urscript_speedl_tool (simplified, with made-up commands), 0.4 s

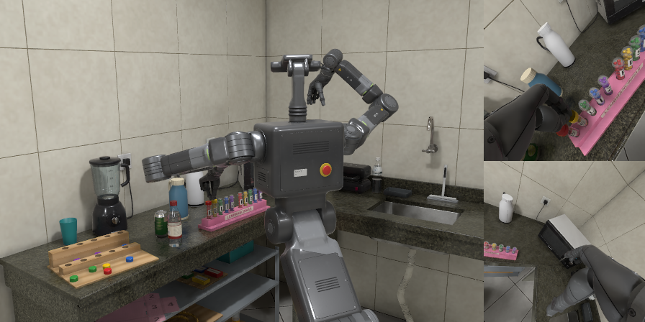R 340 142 2076, 0 100 0, -40 0 92, 96, tips 15 -12 123, 21 106 124, 4 106 125, -13 107 122, -28 104 102. L -137 542 1920, -1 100 4, 49 3 -87, 0, tips 14 -45 123, 23 -49 125, 5 -48 124, -10 -41 58, -22 -40 53. Base. Camera 681, 0 19 98, 100 1 0

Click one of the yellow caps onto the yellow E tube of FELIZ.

right: speedl(in_tool([0.002, 0.008, 0.002, 0.01, 0.00, 0.00]), a=5)
right: rq_move(0)
right: set_thumb([0.000, 0.000, 0.000])
right: set_index([0.000, 0.000, 0.000])
right: set_middle([0.000, 0.000, 0.000])
right: set_ring([0.000, 0.000, 0.000])
right: set_little([0.000, 0.000, 0.000])
left: speedl(in_tool([0.017, -0.013, -0.052, 0.00, 0.00, 0.00]), a=5)
left: rq_move(176)
left: set_thumb([-0.009, 0.113, 0.034])
left: set_index([0.011, -0.074, 0.017])
left: set_middle([0.003, -0.082, 0.020])
left: set_ring([0.000, 0.003, 0.020])
left: set_little([-0.002, 0.000, 0.006])
set_base([0.000, 0.000, 0.000])
